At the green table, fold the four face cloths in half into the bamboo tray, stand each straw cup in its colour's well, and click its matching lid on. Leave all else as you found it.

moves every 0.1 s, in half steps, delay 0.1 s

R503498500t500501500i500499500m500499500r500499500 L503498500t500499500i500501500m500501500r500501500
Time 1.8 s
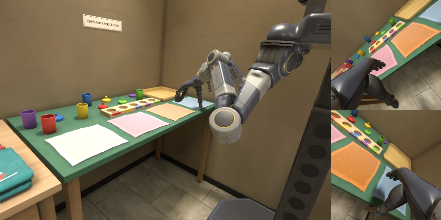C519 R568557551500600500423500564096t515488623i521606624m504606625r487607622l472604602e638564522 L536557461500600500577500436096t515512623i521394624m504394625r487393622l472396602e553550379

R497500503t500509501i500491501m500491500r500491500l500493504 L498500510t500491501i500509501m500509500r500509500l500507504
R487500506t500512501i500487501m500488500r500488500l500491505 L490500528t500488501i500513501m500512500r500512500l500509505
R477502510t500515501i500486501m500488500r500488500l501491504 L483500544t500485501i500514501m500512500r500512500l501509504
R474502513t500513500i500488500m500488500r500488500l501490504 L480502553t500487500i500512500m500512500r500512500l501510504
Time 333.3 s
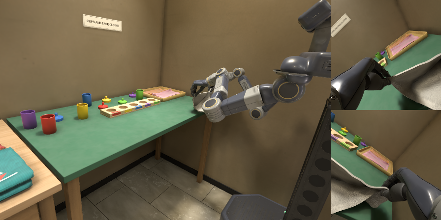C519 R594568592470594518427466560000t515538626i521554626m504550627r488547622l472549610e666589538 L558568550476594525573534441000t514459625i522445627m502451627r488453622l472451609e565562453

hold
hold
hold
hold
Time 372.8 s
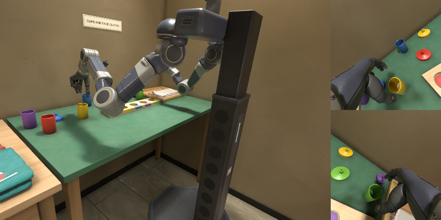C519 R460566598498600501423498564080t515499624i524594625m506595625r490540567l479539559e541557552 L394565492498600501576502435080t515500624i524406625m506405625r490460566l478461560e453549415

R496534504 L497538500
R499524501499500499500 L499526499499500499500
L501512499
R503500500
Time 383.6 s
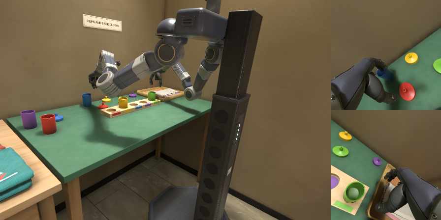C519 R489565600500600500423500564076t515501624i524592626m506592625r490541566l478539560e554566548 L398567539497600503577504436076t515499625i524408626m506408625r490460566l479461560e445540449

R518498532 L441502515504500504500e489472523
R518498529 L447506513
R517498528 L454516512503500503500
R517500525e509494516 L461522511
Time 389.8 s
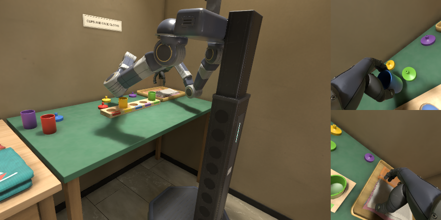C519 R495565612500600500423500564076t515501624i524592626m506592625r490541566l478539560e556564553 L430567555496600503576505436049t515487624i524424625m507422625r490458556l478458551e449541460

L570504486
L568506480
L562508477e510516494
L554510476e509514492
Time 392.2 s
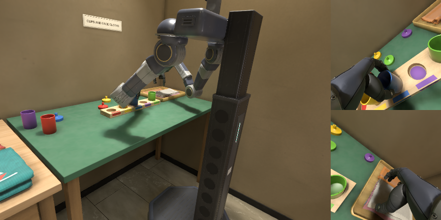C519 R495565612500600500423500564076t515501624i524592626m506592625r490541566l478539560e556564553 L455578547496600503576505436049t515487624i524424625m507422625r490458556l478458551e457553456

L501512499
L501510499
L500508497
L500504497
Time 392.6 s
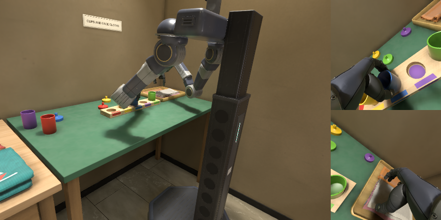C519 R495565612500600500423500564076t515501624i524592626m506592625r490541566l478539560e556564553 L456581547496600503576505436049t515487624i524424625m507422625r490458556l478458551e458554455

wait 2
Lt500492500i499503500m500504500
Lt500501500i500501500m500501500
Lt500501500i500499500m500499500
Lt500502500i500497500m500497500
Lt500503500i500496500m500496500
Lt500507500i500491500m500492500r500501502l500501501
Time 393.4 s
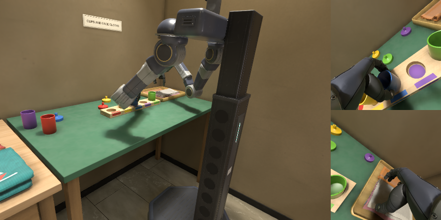C519 R495565612500600500423500564076t515501624i524592626m506592625r490541566l478539560e556564553 L456582547496600503576505436053t515489624i524421625m507420625r490458556l478458551e458554455

Lt500510500i500487500m500489500r501503503l501503503
Lt500507500r500501506l501502505
Lr500500504
Lr500501503l500500502
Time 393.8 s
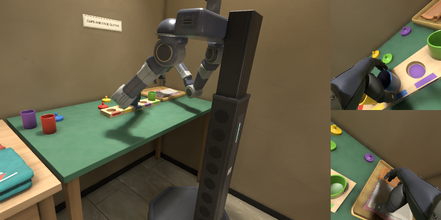C519 R495565612500600500423500564076t515501624i524592626m506592625r490541566l478539560e556564553 L456582547496600503576505436074t515498624i524408625m507409625r490460561l479461555e458554455

Lr500500502l500499503
Lr500500502l500500504
Lr500500502l500500502
Lr500500502l501500501
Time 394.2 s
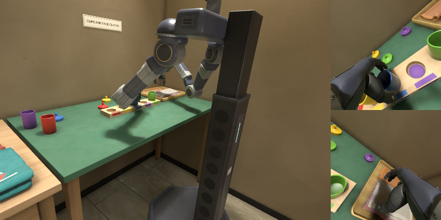C519 R495565612500600500423500564076t515501624i524592626m506592625r490541566l478539560e556564553 L456582547496600503576505436076t515499624i524408625m507408625r490460564l478461559e458554455

Lr500500502
L500490497
L500472497
L500458497
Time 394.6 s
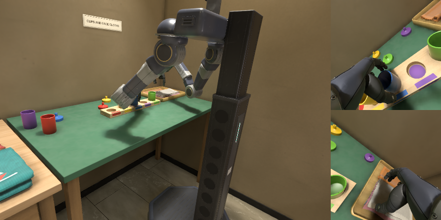C519 R495565612500600500423500564076t515501624i524592626m506592625r490541566l478539560e556564553 L455579547496600503576505436076t515499624i524408625m507408625r490460566l479461559e458553455

L500456497e484478515
L494458490
L483458478
L474464464
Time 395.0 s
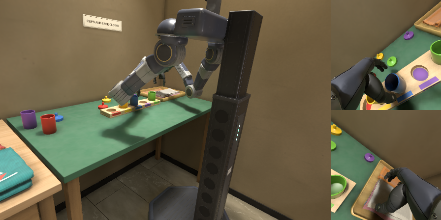C519 R495565612500600500423500564076t515501624i524592626m506592625r490541566l478539560e556564553 L454570545496600503576505436076t515499624i524408625m507408625r490460566l479461559e454550456

L464474454
L460482450
L459490448500498500500e493504453
L458498447e494506449
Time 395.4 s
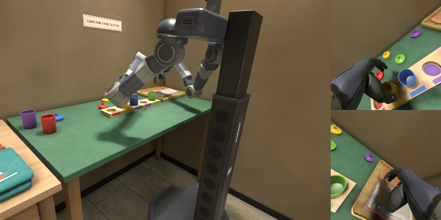C519 R495565612500600500423500564076t515501624i524592626m506592625r490541566l478539560e556564553 L446565536496600504576505436076t515499624i524408625m507408625r490460566l479461559e453551450

L455498444e500508449
L454498442499498499500e504508448
L453498438499496499500e506506449
L450498435499496499500
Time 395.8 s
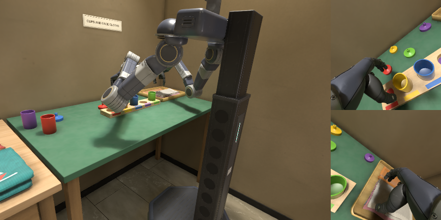C519 R495565612500600500423500564076t515501624i524592626m506592625r490541566l478539560e556564553 L435565522497600503578504437076t515499624i524408625m507408625r490460566l479461559e453553435

L449498433499496499500
L447498432499494499500
L446498430497494500500e511500452
L446498430497494500500e510496454
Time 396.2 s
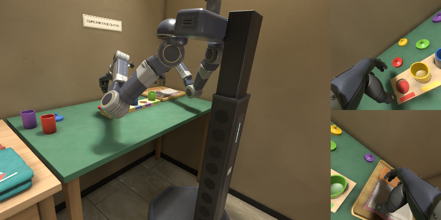C519 R495565612500600500423500564076t515501624i524592626m506592625r490541566l478539560e556564553 L423565507498600502580503440076t515499624i524408625m507408625r490460566l479461559e456554423

L445498429499494499500e511498458
L445498429499494499500e511500461
L445498429499492499500e509496465
L446498430499492499500e509494468
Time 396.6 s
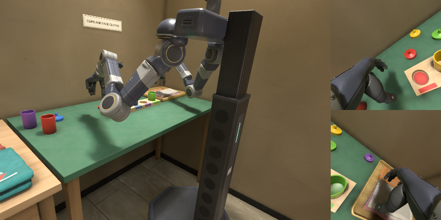C519 R495565612500600500423500564076t515501624i524592626m506592625r490541566l478539560e556564553 L410565491499600501583501444076t515499624i524408625m507408625r490460566l479461559e459554414

L449498430499494499500e509494471
L449500430499494499500e507494472
L450500432500492500500e504492475
L453498435500494500500
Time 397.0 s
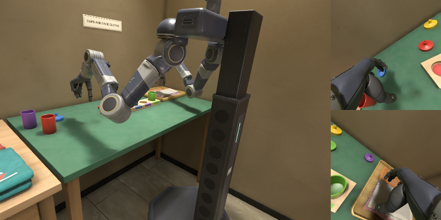C519 R495565612500600500423500564076t515501624i524592626m506592625r490541566l478539560e556564553 L398565476500600500586500449076t515499624i524408625m507408625r490460566l479461559e461553408

L454498436500494500500
L454500439499492501500
L457502439499492501500
L459504442500494500500
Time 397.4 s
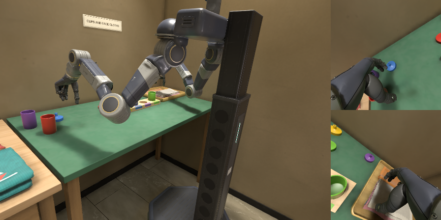C519 R495565612500600500423500564076t515501624i524592626m506592625r490541566l478539560e556564553 L389565464500600500588500453076t515499624i524408625m507408625r490460566l479461559e461552405

L462504445501494501500e499488484
L466506450499494501500
L469506453499494501500
L473508460
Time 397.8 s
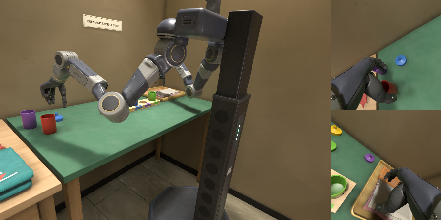C519 R495565612500600500423500564076t515501624i524592626m506592625r490541566l478539560e556563553 L379567451500600500590500457076t515499624i524408625m507408625r490460566l479461559e462549401

L477510465
L481516469
L483524475
L491522484
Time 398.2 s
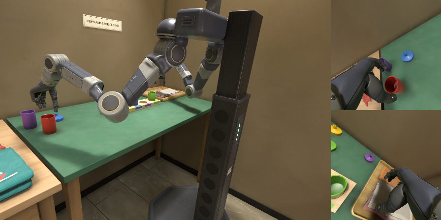C519 R495565612500600500423500564076t515501624i524592626m506592625r490541566l478539560e556563553 L374571444500600500590500457076t515499624i524408625m507408625r490460566l479461559e462549401

hold
L501500499
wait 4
L504496502
hold
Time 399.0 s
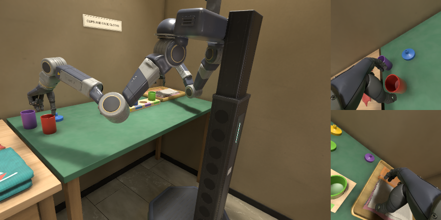C519 R495565612500600500423500564076t515501624i524592626m506592625r490541566l478539560e556563553 L374573443500600500591500458076t515499624i524408625m507408625r490460566l479461559e462549401

hold
hold
L503506500
L504516499
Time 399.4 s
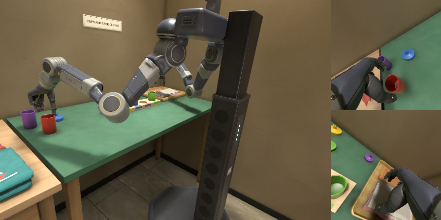C519 R495565612500600500423500564076t515501624i524592626m506592625r490541566l478539560e556563553 L374573443500600499591500458076t515499624i524408625m507408625r490460566l479461559e463550401

L504522499
L504526499
L504528499e508508500
L504528499e507506499
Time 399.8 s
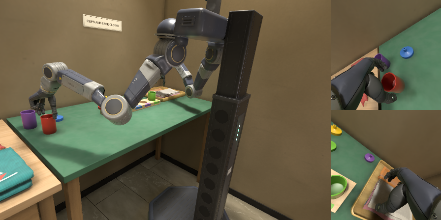C519 R495565612500600500423500564076t515501624i524592626m506592625r490541566l478539560e556564553 L374579443500600499591500457076t515499624i524408625m507408625r490460566l479461559e465552401

L503522500
L503518500
L503510500
hold
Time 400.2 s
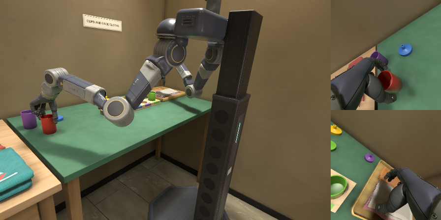C519 R495565612500600500423500564076t515501624i524592626m506592625r490541566l478539560e556564553 L374583443500600500591500458076t515499624i524408625m507408625r490460566l479461559e466553402

hold
Lt500495500i500505500m500504500
Lt500487500i500513500m500512500
Lt500487500i500513500m500512500
Lt500488500i500512500m500512500
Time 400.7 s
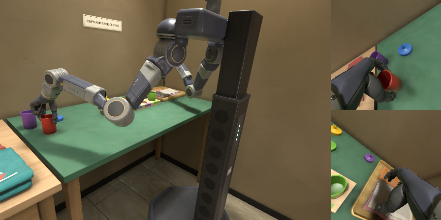C519 R495565612500600500423500564076t515501624i524592626m506592625r490541566l478539560e556564553 L374583443500600499591500458055t515488624i524419625m507418625r490460566l479461559e466553402

Lt500498500i499501500m500501500
Lt500493500i499502500m500502499r500499498l500500499
Lt501487498i499504499m499504498r500500497l500500497
Lt501486498i500506499m499506498r500500497
Lt501486498i500508499m500508499r500500497l501500498
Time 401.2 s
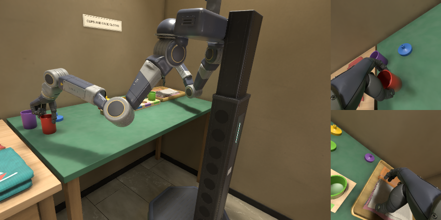C519 R495565612500600500423500564076t515501624i524592626m506592625r490541566l478539560e556564553 L374583443500600499591500458050t516485624i524421625m506420625r490460563l479460557e466553402

Lt500486498i499509499m500509499r500500497l501499498
Lr500500497l501499498
Lr500500497l500500498
Lr500499497l500500498
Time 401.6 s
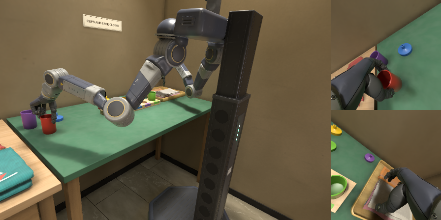C519 R495565612500600500423500564076t515501624i524592626m506592625r490541566l478539560e556564553 L374583443500600499591500458049t515485624i524422625m506421625r490460560l479460555e466553402

L503494500
L507478502l500499498
L510462505r499499498
L511458509
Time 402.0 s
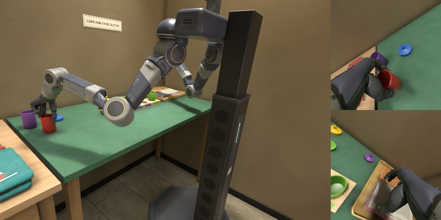C519 R495565612500600500423500564076t515501624i524592626m506592625r490541566l478539560e556564553 L375580444500600499591500457049t515486624i523422625m506421625r490459558l479459552e465553401

L515462516
L524468527r500498499l500499499
L532474539500504500500
L542480551501506499500
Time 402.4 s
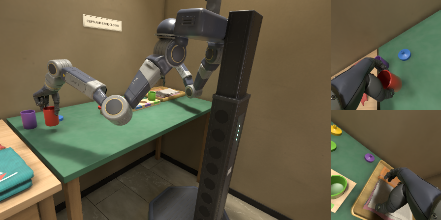C519 R495565612500600500423500564076t515501624i524592626m506592625r490541566l478539560e556564553 L379573448500600500590500457049t515486624i523422625m506421625r490458556l478458551e465552402

L550482560501508499500e500506508
L553486565500508500500e500506508
L553492565500508500500e499508514
L553496565500508500500e499510520
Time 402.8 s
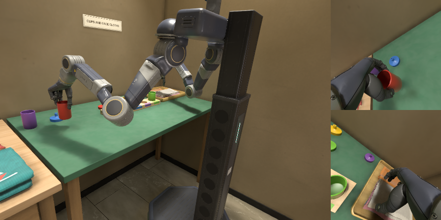C519 R495565612500600500423500564076t515501624i524592626m506592625r490541566l478539560e556564553 L388570460500600500588500453049t515486624i523422625m506421625r490457556l478458551e465554403

L553496565500508500500e497510521
L554496567500508500500e493508522
L554496567501508499500e492506524
L554498567501508499500e491504526
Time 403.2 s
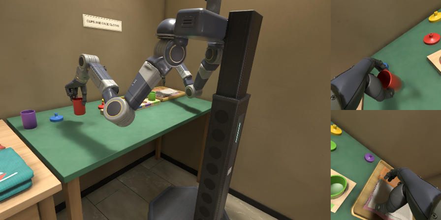C519 R495565612500600500423500564076t515501624i524592626m506592625r490541566l478539560e556564553 L401569477500600500585500447049t515486624i523422625m506421625r490457556l478458551e464556409

L553498565500508500500e490502528
L552496564500508500500e486502529
L550496562500508500500e484500530
L548498559500506500500e485500532
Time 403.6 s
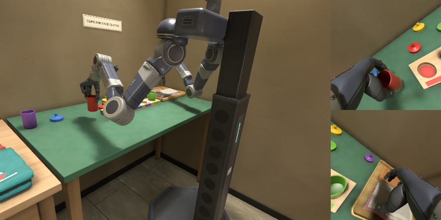C519 R495565612500600500423500564076t515501624i524592626m506592625r490541566l478539560e556564553 L412569491500600500581500442049t515486624i523422625m506421625r490457556l478458551e462557415

L546500558500506500500e485498532
L545502554500508500500e485498532
L540502550500506500500e487498530
L534506544500506500500e491500529
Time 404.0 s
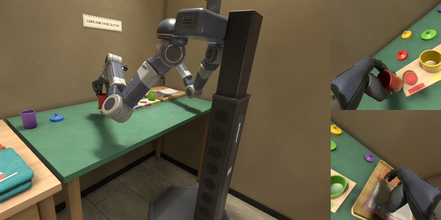C519 R495565612500600500423500564076t515501624i524592626m506592625r490541566l478539560e556564553 L422569504500600500578500438049t515486624i523422625m506421625r490457556l478458551e459556422

L530514537e497502524
L524522527e505508514
L515526516e511510506
L507518507
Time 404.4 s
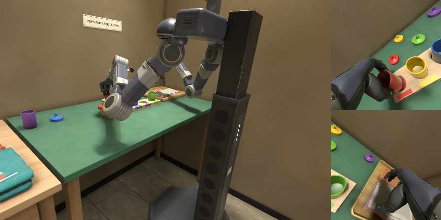C519 R495565612500600500423500564076t515501624i524592626m506592625r490541566l478539560e556564553 L427573511500600499577500436049t515486624i523422625m506421625r490457556l478458551e460558426

hold
L501500499
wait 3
L500498497
hold
